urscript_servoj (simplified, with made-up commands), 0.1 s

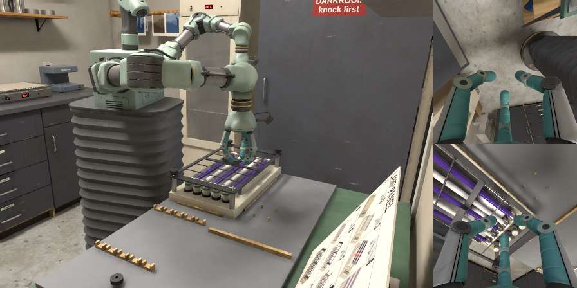R joints 102 47 -104 98 -114 100 -65, 516 -271 1009, 1 1 -100, -10 -99 -1, 36, tips 0 -26 147, 23 13 147, -23 13 147. L joints -20 126 24 112 -86 92 -85, 393 378 1140, 0 0 -100, 0 -100 0, 40, tips 0 30 147, 23 -14 147, -23 -14 147. Torso joints 399. Base. Camera 675 -1228 1359, -23 93 -30, 97 24 2
right: servoj([1.7838, 0.8236, -1.8174, 1.7117, -1.9825, 1.7372, -1.1409])
right: rq_move(191)
right: set_thumb([0.000, -0.026, 0.147])
right: set_index([0.023, 0.013, 0.147])
right: set_middle([-0.023, 0.013, 0.147])
left: servoj([-0.3571, 2.1965, 0.4227, 1.9624, -1.5081, 1.6123, -1.4758])
left: rq_move(183)
left: set_thumb([0.000, 0.030, 0.147])
left: set_index([0.023, -0.014, 0.147])
left: set_middle([-0.023, -0.014, 0.147])
set_torso([0.399])
set_base([0.000, 0.000, 0.0000])

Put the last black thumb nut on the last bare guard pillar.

right: servoj([1.8203, 1.0021, -1.8534, 1.7660, -2.0035, 1.7634, -1.1723])
right: set_thumb([0.000, -0.025, 0.146])
right: set_index([0.022, 0.013, 0.147])
left: servoj([-0.3581, 2.1975, 0.4230, 1.9621, -1.5083, 1.6120, -1.4755])
left: rq_move(235)
left: set_thumb([0.000, 0.022, 0.145])
left: set_index([0.014, -0.008, 0.142])
left: set_middle([-0.014, -0.008, 0.142])
set_base([0.000, 0.000, 0.0002])
